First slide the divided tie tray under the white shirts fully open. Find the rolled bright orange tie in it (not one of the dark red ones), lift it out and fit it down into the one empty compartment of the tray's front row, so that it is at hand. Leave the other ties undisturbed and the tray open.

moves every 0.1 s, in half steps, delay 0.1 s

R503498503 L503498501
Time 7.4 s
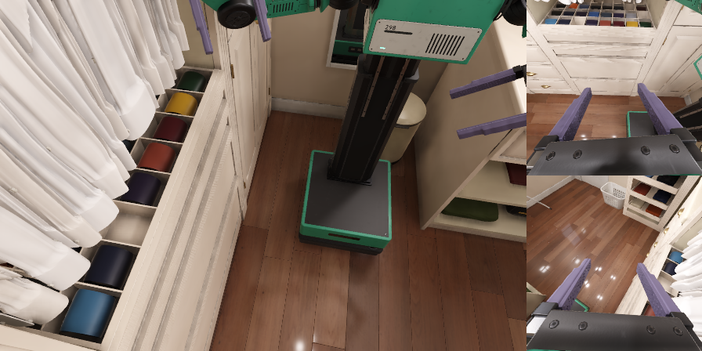C556 R491579361525567430405502468080e484602435 L587612356421559515511490599080e678623381

R499502498500502500500
R490518480504508500500
R478544453511518500500 L501500504
R461576427516528502500
R446610409523536508500
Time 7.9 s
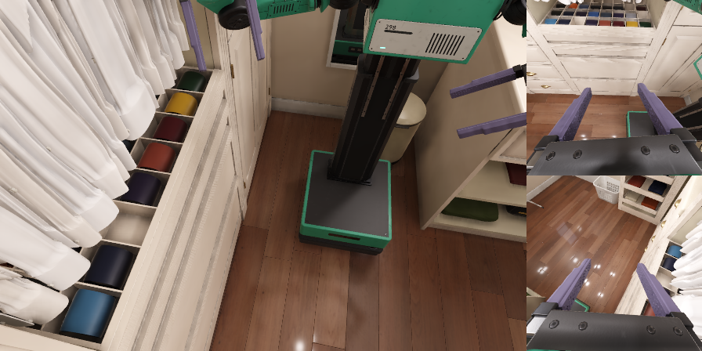C556 R487586354518571432403503477080e484603434 L587612357421559515511490599080e678623381

R434640406526542518500
R425658415525542527500e509514473
R421664434524538536500e508514482
R421654456520532541500e509516479
R430632473517524545500e510516477
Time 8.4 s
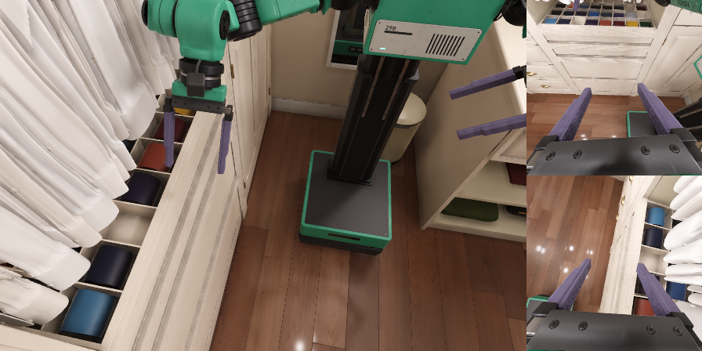C556 R467625332481585451402484511080e486606426 L587612356421559515511490599080e678623381

R441604486513514540500e508512482
R458572492510508531500e508510486
R476540499506504521500e505506492
R490514502
hold
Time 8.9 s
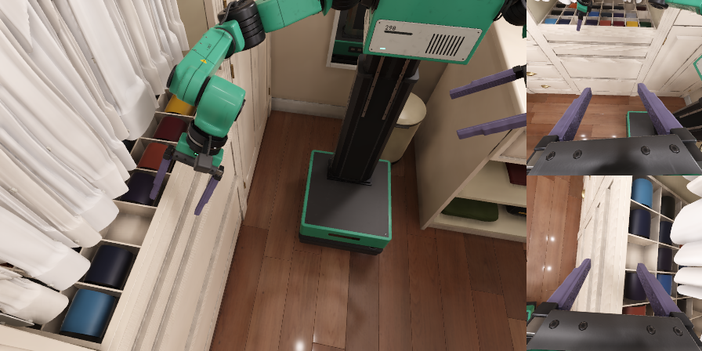C556 R455647328453580463412456517080e488609423 L587612356421559515511490599080e678623381

hold
hold
hold
hold
R503498503
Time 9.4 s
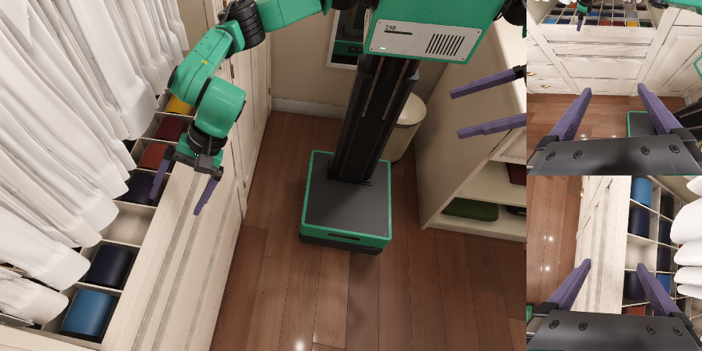C556 R455647329453580463412456517080e488609423 L587612356421559515511490599080e678623381

R504496505
hold
hold
R503498501
hold
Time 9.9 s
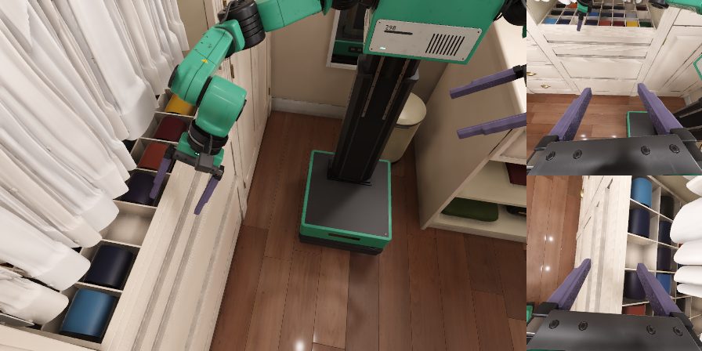C556 R455646329453580463412456517080e488609423 L587612356421559515511490599080e678623381

R497506497500500500487
R487522490
R479538480
R472548477
R471550475
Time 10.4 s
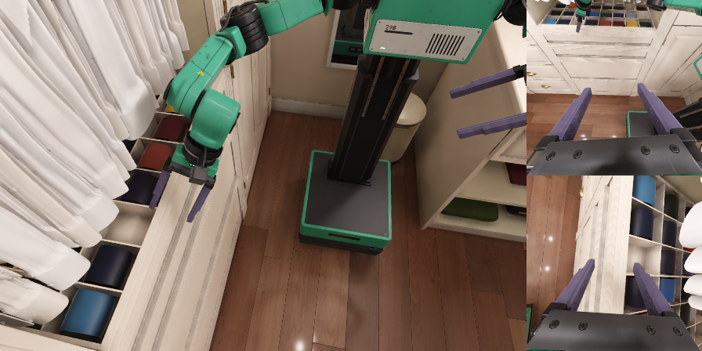C556 R453651326453580463412456517067e489611420 L587612356421559515511490599080e678623381

R472548477
R475544480
R481542479
R498534484
R526518490
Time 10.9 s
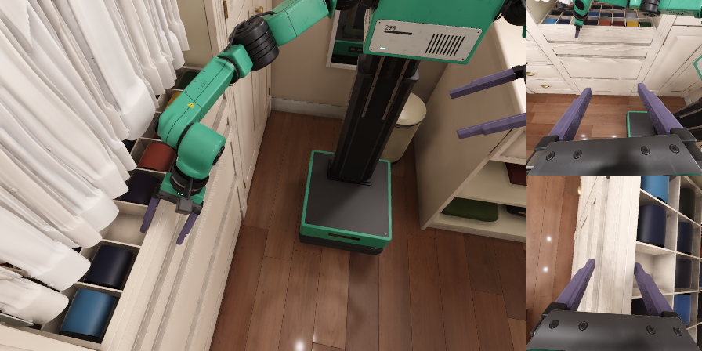C556 R445666319454581463411457517067e495613411 L587612356421559515511490599080e678623381

R558506490
R589506485499498496500
R609504482497498493500
R617502481496498489500
R616502479495498487500
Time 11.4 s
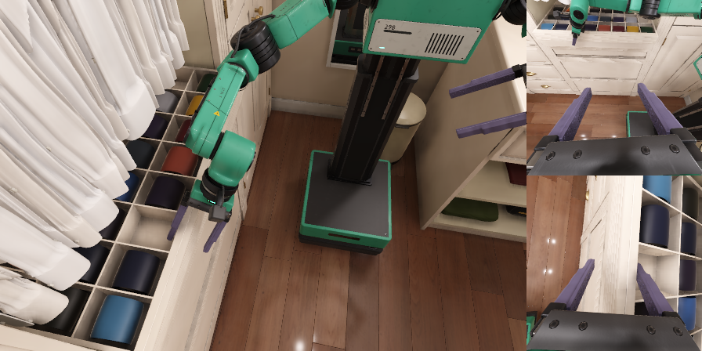C556 R463667315455581461411458517068e496616411 L587612357421559515511490599080e678623381

R614500480494498485500
R615500481493498481500
R617500481493498481500
R619498480493496481500
R619498480490498480500
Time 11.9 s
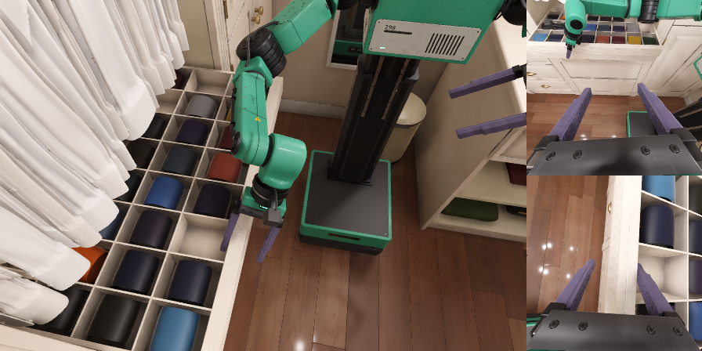C556 R491666310467583456406472518068e499618408 L586612357421559515511490599080e678623381

R617496481490498480500
R617498481491498482500
R615496481491498482500
R618496483491498482500
R616496483492498484500
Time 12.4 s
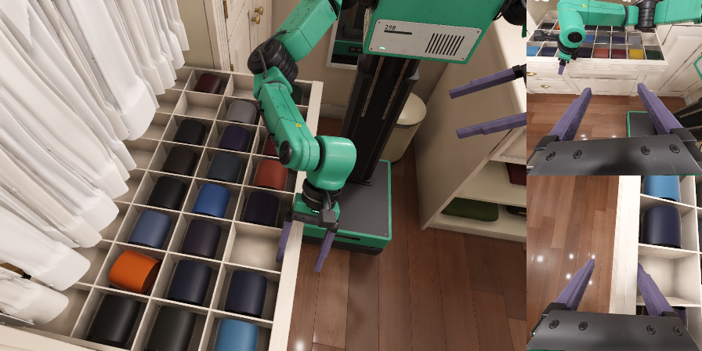C556 R520665304481583448402489519068e505622403 L586612356421559515511490599080e678623381

R616498483494498485500
R608496484496500489500e551512472
R593496486495500493500
R572498492496500495500
R550498496
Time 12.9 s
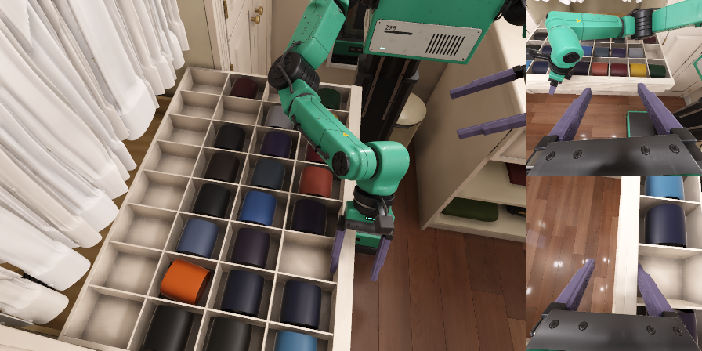C556 R545664299488582444402499519067e516624396 L587612356421559515511490599080e678623381

R535498497e518488485
R529498497e516486485
R523496500e513490489 L501498502
R515496501
hold
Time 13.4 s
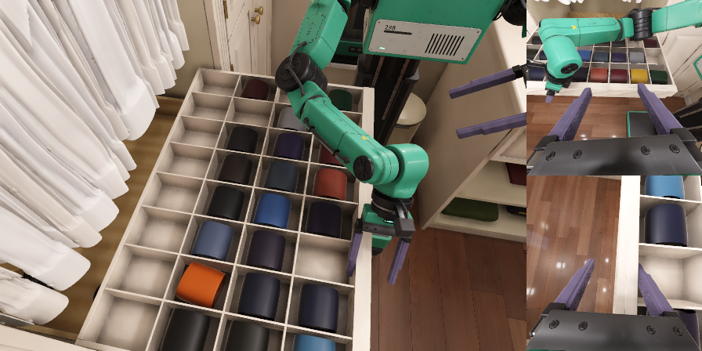C556 R552665297489582444402500519068e521622393 L586612356421559515511490599080e678623381

R513496501
hold
R508492505 L505500502
R499480515
R494462528
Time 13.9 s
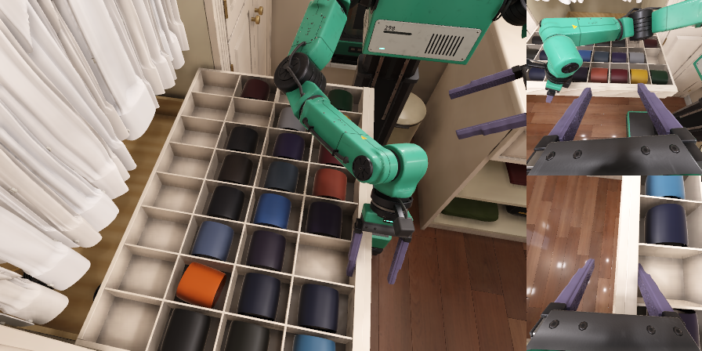C556 R552664298489582444402500519067e520622393 L586612356421559515511490599080e678623381

R493442543
R476440544
R441450531498504501500 L499498503
R413466514496504501500
R400480502496506501500
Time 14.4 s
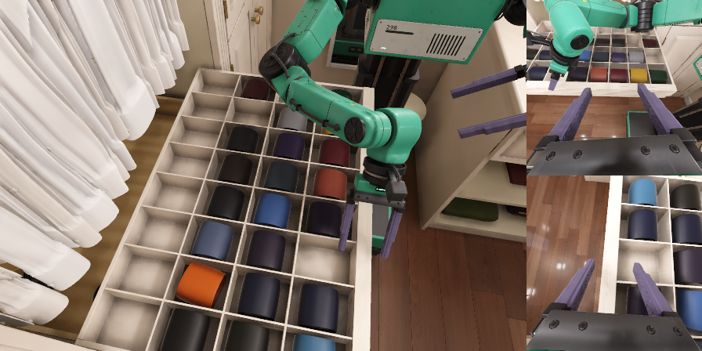C556 R544651306488581442402500520067e511620397 L587612356421559515511490599080e678623381

R396488497496506500500
R398490496496506500500
R398492496494504502500 L500498504
R398492496494504502500
R398494496494506500500
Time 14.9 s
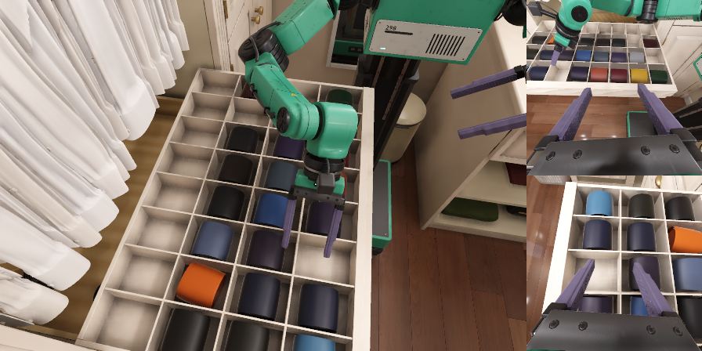C556 R516649305485578439403500524067e500618407 L587612356421559515511490599080e678623381

R397496495494506500500
R399496494494506502500
R400498496494506502500
R402498497494506500500
R411500498494504500500
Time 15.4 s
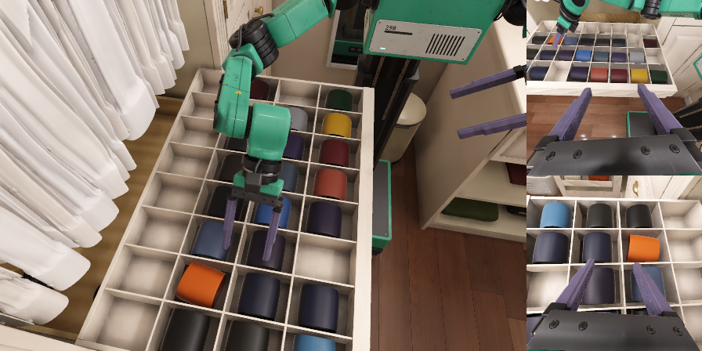C556 R489648304482575437404501529067e495616413 L587612356421559515511490599080e678623381

R425500499494504502500
R446498499
R468498500
R487498501498502501500
hold
